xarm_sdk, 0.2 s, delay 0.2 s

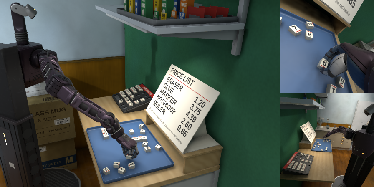R -10 -723 36, 0 1 -100, 23 -97 -1, 21, tips 12 22 104, 20 56 105, 6 56 105, -8 34 51, -17 34 46. Base. Camera -800 -1221 758, 80 45 -40, 49 -87 1
arm.set_servo_cartesian([-10.5, -722.9, 36.0, -179.5, -0.1, 13.2])
arm.set_gripper_position(225)
arm.move_thumb(12.2, 21.8, 104.2)
arm.move_index(20.2, 55.6, 105.4)
arm.move_middle(5.8, 55.9, 104.9)
arm.move_ring(-8.3, 34.4, 51.2)
arm.move_little(-17.4, 33.8, 46.4)
base.move(0.0, 0.0, 0.0)

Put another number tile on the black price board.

arm.set_servo_cartesian([49.2, -678.9, 84.6, -179.6, -0.1, 13.3])
arm.set_gripper_position(66)
arm.move_thumb(13.4, 35.8, 100.3)
arm.move_index(19.2, 48.6, 103.5)
arm.move_middle(5.3, 49.9, 102.8)
arm.move_ring(-8.3, 34.3, 49.5)
arm.move_little(-17.4, 33.5, 44.8)
base.move(0.0, -0.1, 0.0)
